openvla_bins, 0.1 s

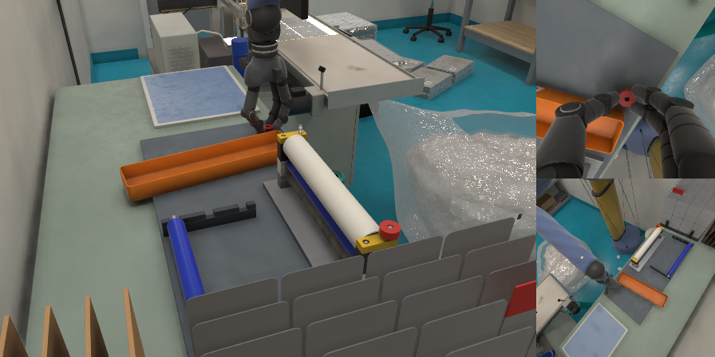R -3 -135 1186, 3 85 53, 76 -36 54, 17, tips 0 -21 176, 15 19 178, -15 18 177. Base. Camera 1442, -2 -84 -54

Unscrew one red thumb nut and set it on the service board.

128 131 130 128 128 128 3 128 128 128 128 128 128 128 128 128 128 128 128
